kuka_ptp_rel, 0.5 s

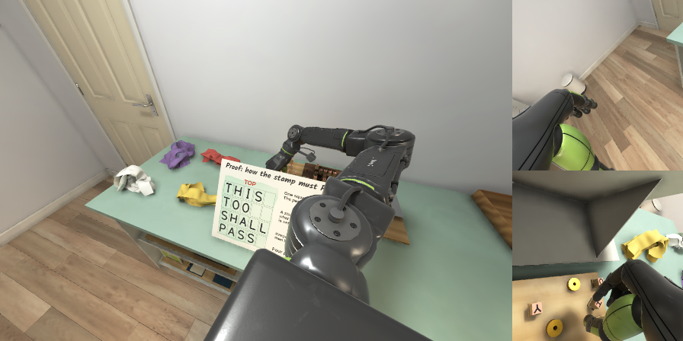R joints 89 108 -107 85 122 -66 -93, 251 -595 92, -2 -17 -99, 54 83 -15, 10, tips 15 29 124, 15 65 125, 6 43 74, -10 40 66, -21 40 59. L joints 91 52 -57 100 70 -96 41, 525 267 374, 0 0 -100, -100 0 0, 96, tips 15 12 123, 21 -106 124, 4 -106 125, -13 -107 122, -28 -104 102. Torso joints 457. Base. Head -60 40. Camera 63 -75 615, 38 -66 -65, -87 -50 0

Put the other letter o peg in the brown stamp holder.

R: PTP_REL {A1 -0.34, A2 -15.40, A3 -3.11, A4 -13.31, A5 8.57, A6 -17.16, A7 -24.46}
R: GRIP(10.7)
L: PTP_REL {A1 -0.01, A2 0.09, A3 0.04, A4 0.07, A5 0.04, A6 0.01, A7 -0.01}
